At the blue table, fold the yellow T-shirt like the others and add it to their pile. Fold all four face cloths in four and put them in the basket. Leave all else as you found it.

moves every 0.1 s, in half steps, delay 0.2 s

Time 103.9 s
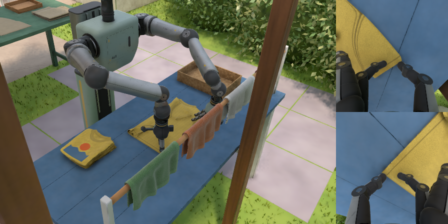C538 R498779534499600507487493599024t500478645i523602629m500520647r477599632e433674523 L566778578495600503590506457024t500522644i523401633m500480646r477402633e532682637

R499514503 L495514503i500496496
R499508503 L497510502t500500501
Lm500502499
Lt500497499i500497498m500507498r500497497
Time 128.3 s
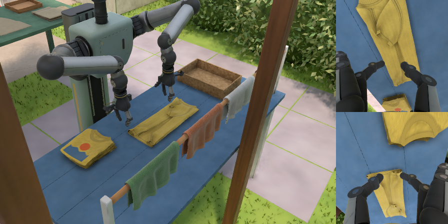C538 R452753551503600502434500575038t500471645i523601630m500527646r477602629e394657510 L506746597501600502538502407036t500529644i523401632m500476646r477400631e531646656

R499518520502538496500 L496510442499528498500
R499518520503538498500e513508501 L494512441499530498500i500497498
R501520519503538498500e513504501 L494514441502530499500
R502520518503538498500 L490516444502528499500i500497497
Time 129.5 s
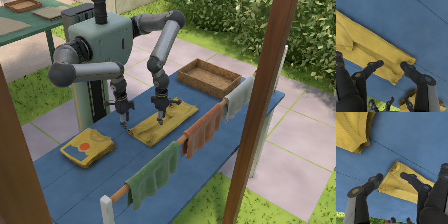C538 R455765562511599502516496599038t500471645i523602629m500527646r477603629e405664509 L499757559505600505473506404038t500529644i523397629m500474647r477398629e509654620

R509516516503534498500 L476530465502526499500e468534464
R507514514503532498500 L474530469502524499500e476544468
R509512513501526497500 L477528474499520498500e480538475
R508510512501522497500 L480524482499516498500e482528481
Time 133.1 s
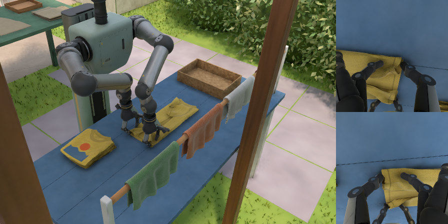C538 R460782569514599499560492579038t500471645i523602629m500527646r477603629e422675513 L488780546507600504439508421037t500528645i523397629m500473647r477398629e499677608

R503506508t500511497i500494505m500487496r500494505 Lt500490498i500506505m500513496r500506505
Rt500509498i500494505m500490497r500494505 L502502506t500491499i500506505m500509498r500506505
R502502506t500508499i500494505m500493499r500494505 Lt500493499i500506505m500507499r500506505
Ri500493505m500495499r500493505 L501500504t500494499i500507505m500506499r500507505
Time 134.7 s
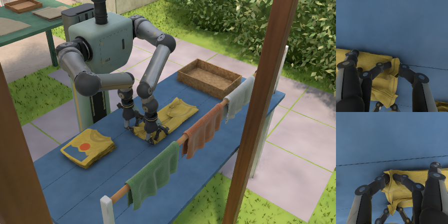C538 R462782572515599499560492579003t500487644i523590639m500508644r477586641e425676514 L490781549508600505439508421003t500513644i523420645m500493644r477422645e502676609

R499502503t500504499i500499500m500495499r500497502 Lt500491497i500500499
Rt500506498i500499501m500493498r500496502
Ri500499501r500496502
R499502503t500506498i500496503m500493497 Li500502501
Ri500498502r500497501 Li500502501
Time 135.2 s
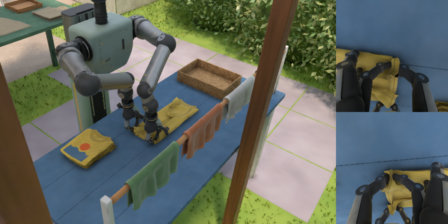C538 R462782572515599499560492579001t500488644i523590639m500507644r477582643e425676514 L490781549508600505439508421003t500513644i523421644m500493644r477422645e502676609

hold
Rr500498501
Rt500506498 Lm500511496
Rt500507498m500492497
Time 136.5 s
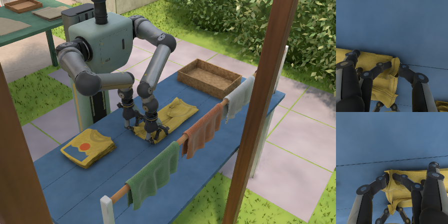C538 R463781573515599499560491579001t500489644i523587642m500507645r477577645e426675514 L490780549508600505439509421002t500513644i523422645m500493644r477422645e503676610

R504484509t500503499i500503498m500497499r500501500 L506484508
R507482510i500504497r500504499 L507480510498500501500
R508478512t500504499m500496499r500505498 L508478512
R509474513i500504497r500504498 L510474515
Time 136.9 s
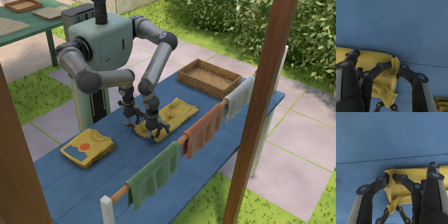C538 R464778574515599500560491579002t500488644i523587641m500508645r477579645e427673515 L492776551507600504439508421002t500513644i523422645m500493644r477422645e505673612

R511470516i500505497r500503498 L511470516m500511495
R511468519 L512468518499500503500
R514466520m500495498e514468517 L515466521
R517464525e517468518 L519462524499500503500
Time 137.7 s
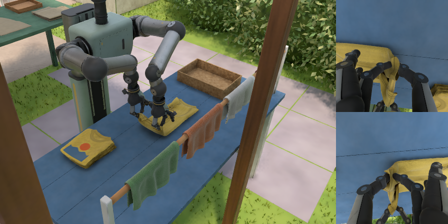C538 R471763582514599500560491579002t500489645i523590639m500508645r477584642e433660522 L499762559505600504439506421002t500513644i523422645m500493644r477422645e515662622

R528466537 L527466535499500503500
R530468537 L530470537499500503500
R532472539502500499500 L533472541499500503500
R531478542 L534478542499500503500
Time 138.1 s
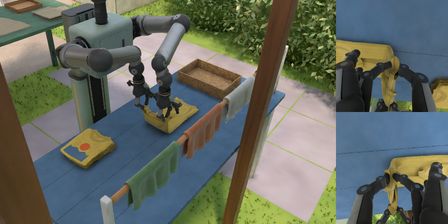C538 R477755590514599500560491579002t500489645i523590639m500508645r477584642e439655529 L505754566503600503439504421002t500513644i523422645m500493644r477422645e522657631

R532482543 L534482542
R535488544 L535488544499500503500
R536494546e535492544 L535492544
R536500546e535494544 L536498546499500503500
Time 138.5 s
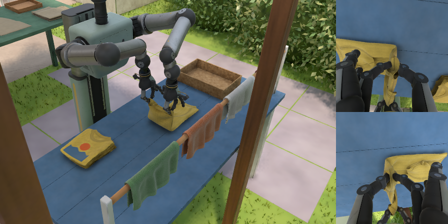C538 R486750600514599501560491579002t500489645i523590639m500508645r477584642e446653536 L514749576501600502438502421002t500513644i523422645m500493644r477422645e528654642

R533504545 L535502544
R533508545503500501500 L535510544499500503500
R535512544 L535514544
R534518542 L535518544499498503500
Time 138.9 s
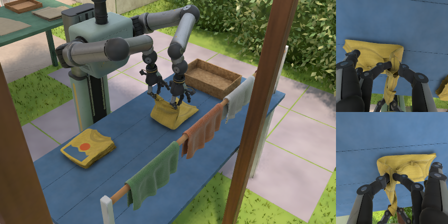C538 R493751608514599501560491579002t500489645i523590639m500508645r477584642e453653546 L521750585499600501438500421002t500513644i523422645m500493644r477422645e534654652

R531522542 L532520543
R530524540 L530524540499500503500e514508539
R532526539 L529526538
R530530537e526518545 L530530540
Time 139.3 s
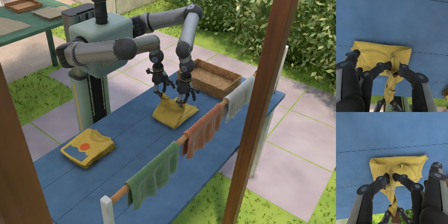C538 R500755617514599502560490579002t500489645i523590639m500508645r477584642e460657555 L529754594497600501439499421002t500513644i523422645m500493644r477422645e538656662

R529532538e524518542 L530532537498500501500
R525532536502500499500e522522539 L527534535499500503500
R525532533 L524532532499500503500
R522530529 L522530529
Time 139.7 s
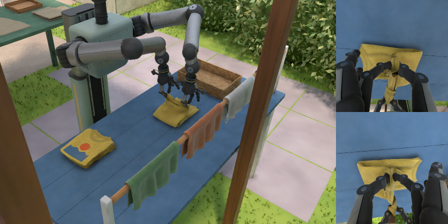C538 R507762625513599502560490579002t500489645i523590639m500508645r477584642e466661564 L535761602495600500439497421002t500513644i523422645m500493644r477422645e541660669

R520530525 L521530527498500501500
R517528525 L517528525
R515526521 L515524521
R512522518 L512522518498500501500
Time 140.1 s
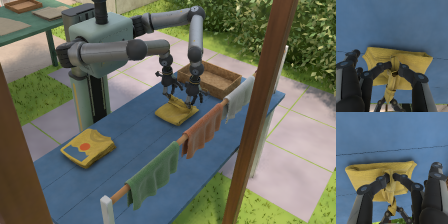C538 R512768631514599502560490579002t500489645i523590639m500508645r477584642e469666571 L540767608494600500439496421002t500513644i523422645m500493644r477422645e543663674

R510520515 L510520515
R509518513501500502500 L509518513
R508516512 L508516512
R506514508502500499500 L506512508501500502500
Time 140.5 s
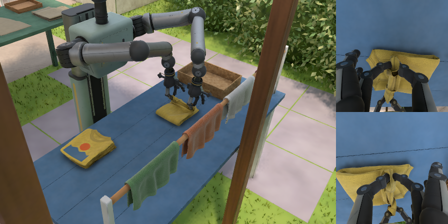C538 R515773635513599503560490579002t500489645i523590639m500508645r477584642e471670576 L544772611493600499439495421002t500513644i523422645m500493644r477422645e544666677

R502510506 L502510506
R501506504 L501508504
R501504504
Re502510499
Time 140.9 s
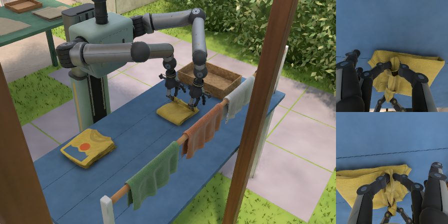C538 R516775636513599503560489579002t500489645i523590639m500508645r477584642e472672577 L545774613492600500439495421002t500513644i523422645m500493644r477422645e544667678

hold
hold
hold
L498500501
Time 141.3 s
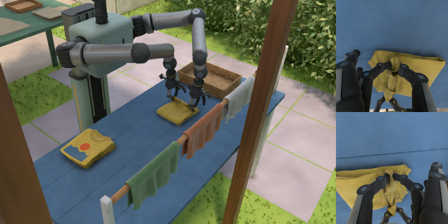C538 R516775637513599503560489579002t500489645i523590639m500508645r477584642e472673577 L545774613492600499439495421002t500513644i523422645m500493644r477422645e544667678

hold
hold
R496500498
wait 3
R499502503i500503498m500496498r500502499 L500502500
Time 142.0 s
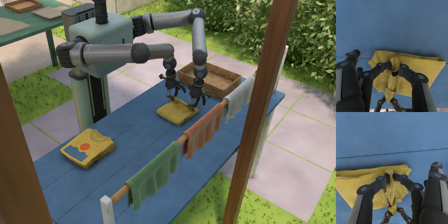C538 R516775636513599503560489579002t500489645i523590639m500508645r477584642e472673577 L545774613492600499439495421002t500513644i523422645m500493644r477422645e544667678

R501504504503500498500t500501499i500507495m500499499r500509494 L502502503502500499500
R501504504t500498500m500504501r500516490 L501502504503500498500t500493497i500493497m500507497r500494497
R501502502505500497500i500510492m500504501r500516489 L501502504502500496500t500498499i500483491m500499500r500483490
R502502503t500494500i500508493m500508501r500511491 L501502504502500496500t500504500i500481489m500491502r500482489
R501502504503500498500t500497501m500503501 L501502504503500498500t500503500i500483487m500493502
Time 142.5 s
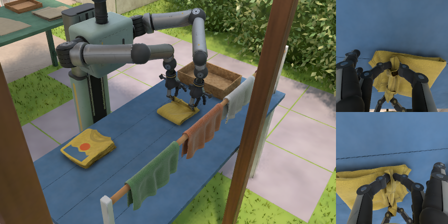C538 R517775637514599505560487579004t500488645i523595635m500510646r477595635e472674576 L545774613493600501439497421002t500513644i523419644m500493644r477419644e544667678

R501502504504500495500t500495500m500505500r500503497 L501504504503500498500t500507501i500489491m500490502r500489491
R502502503504500495500t500498500i500504497m500502500r500502498 L502504506503500498500t500503501m500496501r500492493
R503502508503500498500t500495500m500505500 L503502508503500498500t500505500i500496496m500495500r500494495
R506502513503500498500t500498500i500502498m500501500 L505500511503500498500t500502500i500496497m500499500
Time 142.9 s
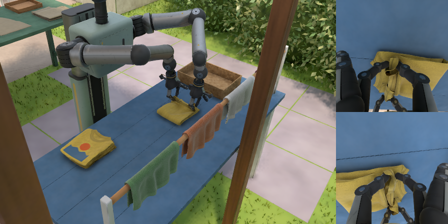C538 R518775638518598508560483578015t500483645i523600631m500516646r477599632e471674574 L546774615496600503439500421017t500518645i523400632m500483647r477400631e544667677

R507502514503500498500t500496500m500504500 L507502514503500498500t500505500m500496500e502508506
R507502514503498498500t500498500m500501500r500503498 L509502513503500498500t500502500m500498500
R506502513503498498500t500495500m500505500 L508502512t500505500m500495500
R508502512503500498500t500498500m500501500r500504496 L508500512502500496500t500501500m500498500
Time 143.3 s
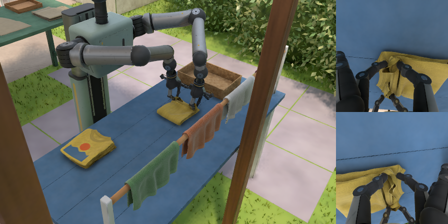C538 R520776640519598510560481578020t500480645i523602629m500518647r477598633e472676575 L548775617497600505439502421022t500521645i523398630m500481647r477397629e544668678

R508502512505500497500t500496500m500504500 L507502514t500504500m500496500
R509502513t500494500m500506500 L507502514503500498500t500507500m500494500
R508500512502500496500t500493500m500507500 L508502512m500494500
R506502513502500496500 L507500510503502498500
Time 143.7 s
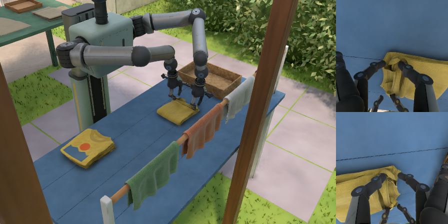C538 R522776643520597513559477578027t500477645i523602629m500522647r477602630e472677576 L550775620499600507439504421029t500524645i523397629m500477647r477397629e544668679

R506502513503500498500 L506500513
R506502513503500498500 L506500513503500498500
R507502514505500497500 L507502514
R506502513e501514497 L508502512503500498500
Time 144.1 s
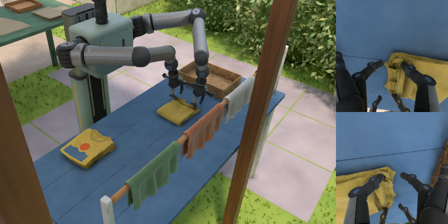C538 R524776646522596515558475577039t500471645i523602629m500528647r477602629e472678578 L552775622500600509438507421040t500530645i523397629m500472647r477397629e544667680

R503498508e501512502 L505498507
R501492502e500502500 L499494503
R498486501e500498500 L498488501
R497480499e500494500 L498480501
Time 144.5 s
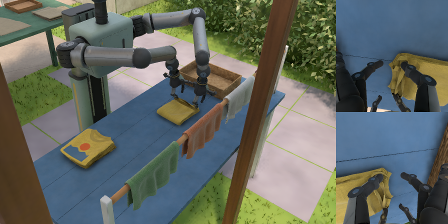C538 R525776648523596516558473577040t500470645i523602629m500528647r477602629e473680578 L554775625501599510439509421040t500530645i523397629m500472647r477397629e544667680

R496474498498500501500e499488498 L497472499
R494468495497500502500 L496466498
R488462486495500503500 L490460492
R482458481 L483458482
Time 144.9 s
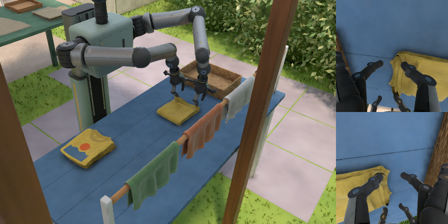C538 R525771648522596516558474577040t500470645i523602629m500528647r477602629e472677578 L554770625501599510439509421040t500530645i523397629m500472647r477397629e543664682

R474462472497500502500 L475460474
R469468465495500503500 L472466466
R468472461495500503500 L467472462
R464478459495502503500 L464480459
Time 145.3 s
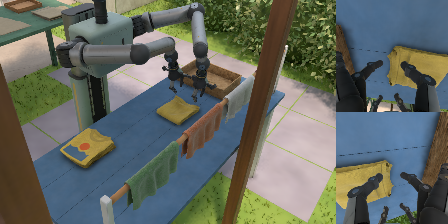C538 R521762643521597513559477578040t500470645i523602629m500528647r477602629e471671572 L550761621501599510439509421040t500530645i523397629m500472647r477397629e542659679

R463486457495502503500 L463486457
R464488459495500503500 L462488458e490488461
R462492456495500503500e485482467 L461490457e489488459
R462494456495500503500e481468469 L462494456e489492456
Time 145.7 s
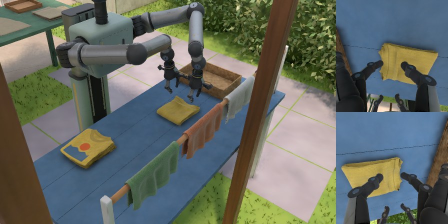C538 R514758634518598509560481578040t500470645i523602629m500528647r477602629e468668564 L543757612501599510439509421040t500530645i523397629m500472647r477397629e540657671

R462496456495500503500e479462473 L462496456e485488454
R462498456496500505500e481472472 L462498456e480482453
R463500457496500505500 L464498459e482486456
R466500461495500503500 L466500461e484494460
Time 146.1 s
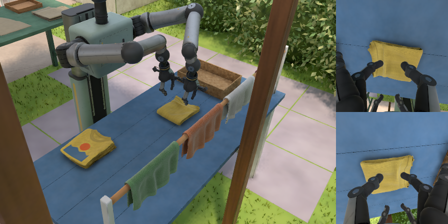C538 R506756625516599506560486579040t500470645i523602629m500528647r477602629e463662558 L535755602501599511439509422040t500530645i523397629m500472647r477397629e537654661

R472502466495500503500 L469502465
R476504473 L474502472
R480502478497500502500 L480502478
R482502481 L483502482
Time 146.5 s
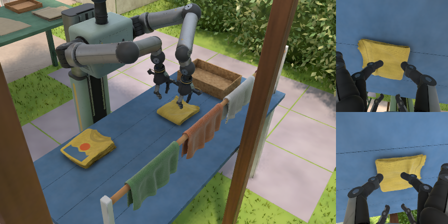C538 R499756616513599503560489579040t500470645i523602629m500528647r477602629e460660552 L528755594501599511439509422040t500530645i523397629m500472647r477397629e534654653

R488502489 L488502489
R493502493 L493502493499500498500
hold
hold
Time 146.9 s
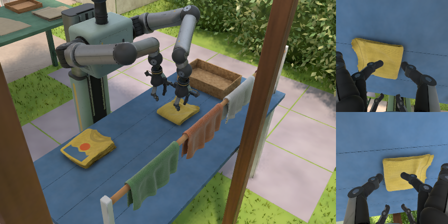C538 R496757613513599502560491579040t500470645i523602629m500528647r477602629e459660549 L525755591501599510439509421040t500530645i523397629m500472647r477397629e533654650

hold
hold
hold
R498502501
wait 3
R498504501t500502499m500497499 L497504499t500499500m500502500
R499508498t500506499i500497502m500492498r500498502 L497508499t500496499i500502502m500507498r500502502
R501516497t500502500i500499500m500498500r500501500 L494516499t500499500i500500501m500501500r500501500
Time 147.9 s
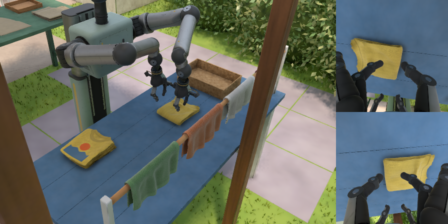C538 R496757613513599502560491579039t500471645i523602629m500527647r477602629e459660549 L525756590501599510439509421040t500530645i523397629m500472647r477397629e533654650

R501524494t500505499i500498502m500493499r500498502 L492524498502500499500t500497499i500501501m500504499
R502532492501500497500t500499500i500502498m500503501r500501499 L492532498t500500501i500500499m500498501
R502536492502500496500 L492536496502500496500r500496496
R500540493502500496500t500498501 L493540497i500498498r500496496
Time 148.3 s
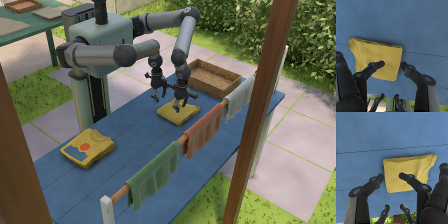C538 R497761612513599502560491579030t500474644i523601630m500522646r477601630e459663548 L524759590502599511439510422034t500528644i523398630m500476646r477401632e533657648

R501540494502500496500r500504496 L493542497502500496500i500496496r500496496
R501542494502500496500i500501500 L494540499i500496496r500496496
R502542496502500496500 L493542500502500496500r500496496
R501540497502500496500r500503498e501522494 L494540499t500500499r500496496
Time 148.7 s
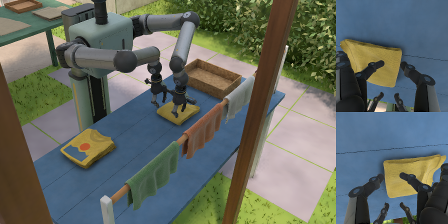C538 R497769610515599503560488579035t500473645i523602629m500525646r477600631e459670546 L523768589504599513439512422036t500528645i523400632m500474647r477401633e532662643

R499540498502500496500e503520501 L496540501501500497500
R500534500e503518501 L498534501501500497500
R501528502501500497500e503518501 L498528501
R498518501501500497500e502518499 L498518501502500499500r500496496
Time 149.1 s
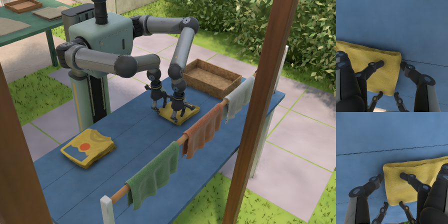C538 R498778609518598505560485579035t500472645i523603629m500526646r477602630e460674546 L522777589506599514439514422036t500528645i523401632m500474647r477402633e532667640

R497512502e499512496 L498512501
L498506501
hold
R500504500 Lr500496496
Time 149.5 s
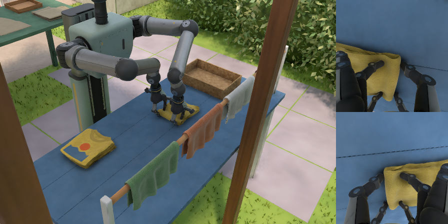C538 R498781610519598505560484579035t500473645i523603629m500526646r477603629e460677546 L523780589506599515439516422036t500528644i523401632m500474646r477402633e531669639

Lt500500501
Rt500501500m500499500 Li500496497m500501500r500495496
Rt500504499m500495499r500499501 Lt500498500m500504499
R499504503t500510497i500497503m500486496r500495504 L501504504t500492498i500499499m500513497r500498498
R501504504t500515496i500494505m500478493r500494505 L502504506t500486496i500504503m500521493r500503502
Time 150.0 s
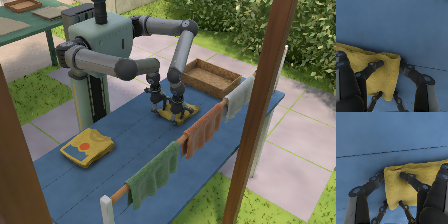C538 R498781609519598505560485579034t500473645i523603629m500525646r477603629e460677546 L522780589507599515439516422035t500528645i523399631m500475646r477400632e531669639

R501502504t500515496i500492506m500479493r500494505 Lt500485495i500506505m500522492r500507505
Rt500510497i500493505m500488496r500494505 L499502503t500487496i500506505m500517494r500506505
R499502503t500504500i500494505m500498501r500494505 L499500503t500490497i500506505m500512496r500504503
R502502503t500501501i500493504m500501502r500493505 L501500504t500491498i500507505
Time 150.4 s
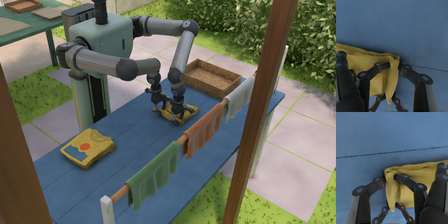C538 R498781610519598505560484579007t500485642i523595635m500510642r477596635e461677546 L523780590506599515439516422008t500517642i523403634m500491641r477409638e532669639

R501502504i500493504m500499501r500493504 L502502503t500490498i500507505m500511497r500501501
R501502504t500504500i500496503m500496500r500495504 L502502503t500490497m500512496
R501502504t500506499m500493498r500494504 L501502504t500490497i500505503r500501501
R501502504t500508498m500491497r500494504 L501502504t500489496m500514495
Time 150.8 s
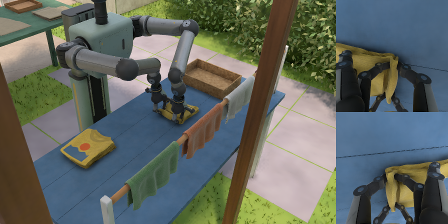C538 R499781611519598505560484579008t500485643i523585642m500511644r477588640e461677547 L523780590506599515439516422007t500516643i523411640m500492643r477410640e532669640

R501502504t500509497m500488496r500497501
R501504504t500511496m500486494 L502502503t500488496i500503502m500514494
R501504504t500512495m500484493r500500499 Li500503502
R501502504t500513495m500484493r500496502 L501504504m500514494
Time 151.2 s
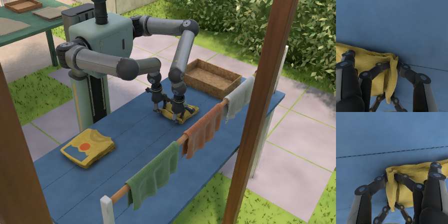C538 R499781611519598505560484579006t500486644i523589640m500509644r477584643e461677547 L524780591506599515439516422006t500516643i523414642m500492643r477411640e532669640

Rr500494503 L501504504t500487495i500501500
Rr500494503 Li500499499
Li500499499m500515493
Rm500483492 Li500502501
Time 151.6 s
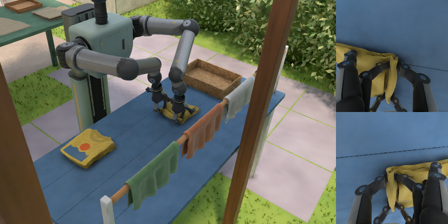C538 R499781612519598505560484579005t500487644i523589640m500510644r477580644e461677548 L524780591506599515439516422006t500515644i523417643m500492643r477411640e532669641

hold
hold
Li500502501
hold
hold
Li500501500
hold
Li500502500
Li500503501
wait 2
R499502503 L499502503
R499500503 L499498503
R501494502 L499494503
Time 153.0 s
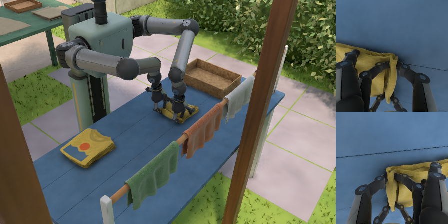C538 R499781612519598505560484579005t500487644i523589640m500510644r477578645e461677548 L524780591506599515439516422006t500515644i523422645m500492643r477411640e533669641

R499488503t500511495m500485493 L499490503
R499482503498500501500t500507498i500499500m500491497r500499500 L499484503498500501500
R499478503t500505499m500495499 L501478504
R502472503498500501500 L502470503498500501500
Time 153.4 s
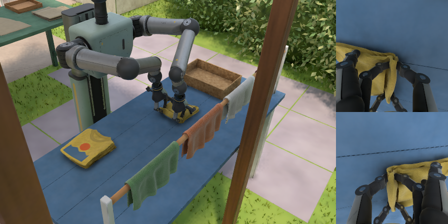C538 R500778612518598505560485579005t500487644i523589640m500510644r477578645e461675548 L524777592506599514439515422006t500515644i523422645m500492644r477411640e533667642

R501466504497500502500i500496502m500493498 L501466502497500502500m500516493
R499462503t500506498i500494503 L498462501
R499458503497500502500m500492497e497466507 L499456503499500503500
R498454501i500495502e496462508 L501454502498500504500t500488495
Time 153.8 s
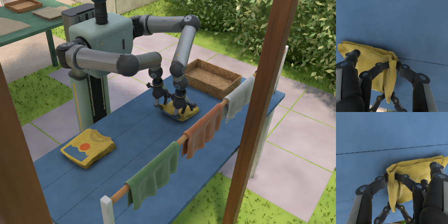C538 R500772613517598503560487579006t500487645i523586641m500511645r477577645e461671549 L525771592505599513439513422006t500515644i523423645m500492644r477411640e534662646

R499452503497500502500i500496502 L500452500
R498452501i500496502 L498452501497500502500
R496452501498500504500 L497452499
R494452499498502504500e490454510 L498450497498500504500
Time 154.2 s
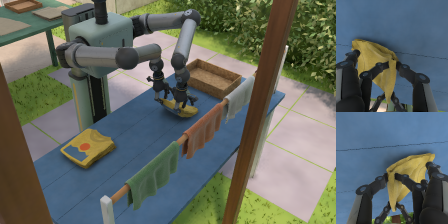C538 R500762613516599501560489579006t500487645i523580644m500511646r477577645e460663551 L525761592503599511439511422005t500515644i523423645m500492644r477411640e534656650

R496452498497502502500e486442515 L495450496498500504500
R495452496497500502500e484446511 L495452496498500504500e491470511
R492452496497500502500 L495452496e484462509
R493452493497500502500 L495452493498500501500e480456506
